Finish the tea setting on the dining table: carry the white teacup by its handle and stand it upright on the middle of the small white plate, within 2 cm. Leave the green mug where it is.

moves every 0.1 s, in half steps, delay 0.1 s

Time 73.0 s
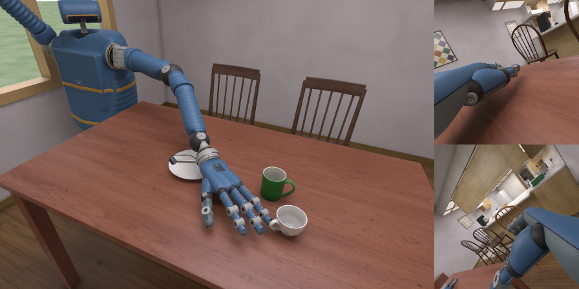C532 R236591504587524458459489409154t526483696i537667699m507668700r478668694e202498624 L510670389515587452446548570067t613360638i558276659m510260668r462274660e448591542

L482476462478470534500
L490474465477470532500
L497472472478472531500
L498476492484482521500
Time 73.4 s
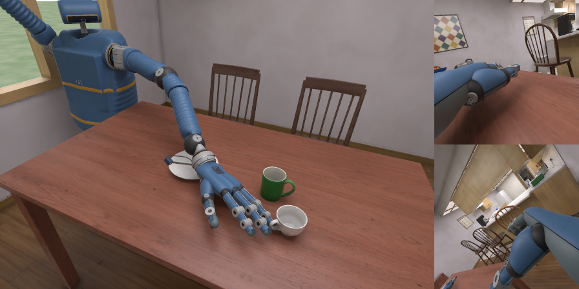C532 R237591504587524458459489409154t526483696i537667699m507668700r478668694e202498624 L507666381506582443426542553067t613360638i558276659m510260668r462274661e440594534

L496484517491492511500e503492502
L492490538496500502500
L491494561497504501500
L492494583499508502500
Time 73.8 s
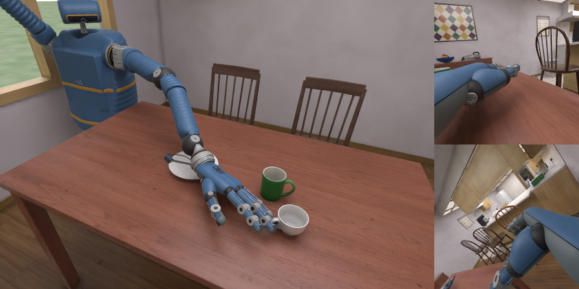C532 R237591504587524458459489409154t526483696i537667699m507668700r478668694e202498624 L507664380504579439421540546067t613360638i558276659m510260668r462274661e442592536

L497498593503508499500
L506504590508508495500
L515510569514508490500
L523512541520508484500
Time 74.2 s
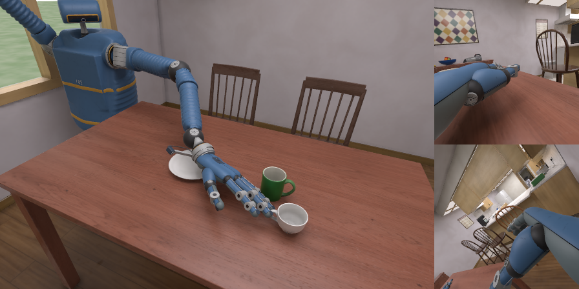C532 R237591504587524458459489409154t526483696i537667699m507668700r478668694e201498624 L507664394506579439423542548067t613360638i558276659m510260668r462274661e459590555

L529510514523510479500
L529508495524512475500
L527506491522512474500
R498496503 L522506500517514473500
